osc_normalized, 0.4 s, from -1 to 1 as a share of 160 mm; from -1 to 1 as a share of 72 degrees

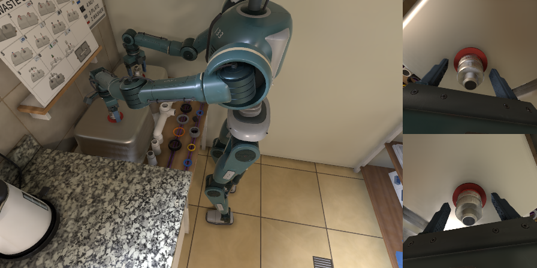R 577 -271 160, 0 1 -100, -46 -89 -1, 85. L 578 49 162, -1 -1 -100, 67 -74 0, 86. Base. Camera 73 738 927, 9 -64 -77, -99 -16 2

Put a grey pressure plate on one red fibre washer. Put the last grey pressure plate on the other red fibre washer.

[-0.245, -0.015, 0.171, 0.033, -0.095, 0.174, -0.54, -0.385, -0.256, 0.102, 0.003, 0.001, -0.042, -0.55, 0.000, 0.000, 0.000]
